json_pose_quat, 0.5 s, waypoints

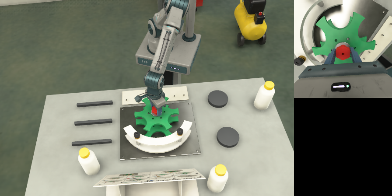R 563 149 125, 0 0 -100, -62 -78 0, 47. Base. Camera 1306 451 1259, -56 -26 -79, -34 94 -7
{"arm": {"position": [0.563, 0.149, 0.125], "rotation": [0.000, -0.944, 0.329, -0.001], "gripper": 0.047}, "base": [0.000, 0.000, 0.000]}

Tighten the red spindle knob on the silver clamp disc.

{"arm": {"position": [0.564, 0.149, 0.125], "rotation": [0.000, -0.903, 0.429, 0.000], "gripper": 0.037}}
